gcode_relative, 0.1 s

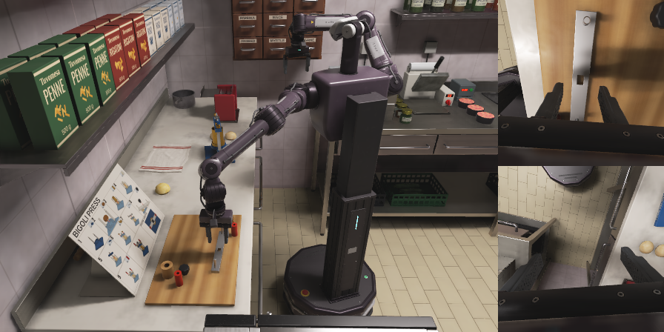R 438 73 430, 0 0 -100, 0 100 0, 110. L -303 671 76, 0 0 -100, 35 94 0, 49. Base. Camera -1294 823 973, 83 -23 -51, -28 -96 -2

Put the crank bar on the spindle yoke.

T2 G91 G1 X0.4 Y-0.8 Z-12.1
